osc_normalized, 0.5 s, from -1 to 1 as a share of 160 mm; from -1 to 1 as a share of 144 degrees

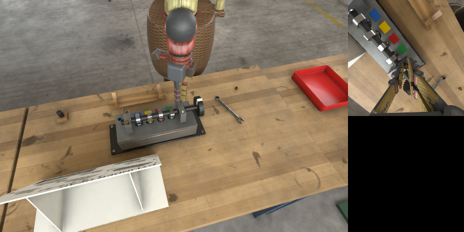R 551 57 148, 1 0 -100, -97 24 -1, 11. Base. Camera 1026 107 705, -57 -8 -82, -14 99 -1

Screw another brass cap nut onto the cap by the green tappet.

[0.001, -0.002, -0.005, 0.005, -0.001, -0.438, 1.00, 0.000, 0.000, 0.000]
